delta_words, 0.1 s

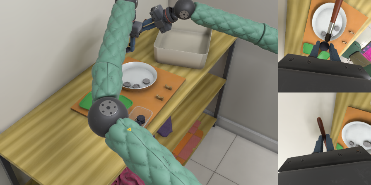R 14 740 1243, -84 52 17, 51 85 -8, 11. L -48 758 1110, 0 100 0, 93 0 -37, 32. Camera 972, 0 67 74, 100 0 0

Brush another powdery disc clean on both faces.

R down 34 away 8 tipnear 9 tipleft 4 close 11 L left 1 close 6
